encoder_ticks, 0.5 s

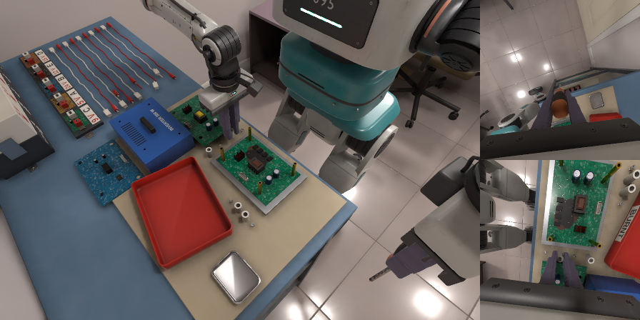R joints 94 33 -102 126 86 -80 3, 324 -99 43, 0 0 -100, 100 -1 0, 16. L joints 142 64 -125 102 114 -99 114, 406 362 253, 0 0 -100, 98 -18 0, 29. Torso joints 318. Base. Camera 615 302 614, -35 -45 -82, -74 67 -5
3114,2426,885,3486,3030,1137,2087,16,3669,2772,631,3213,3343,918,3342,29,318,0,0,2048

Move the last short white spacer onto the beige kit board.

3097,2423,872,3480,3007,1147,2082,30,3669,2772,631,3213,3343,918,3342,0,318,0,0,2048
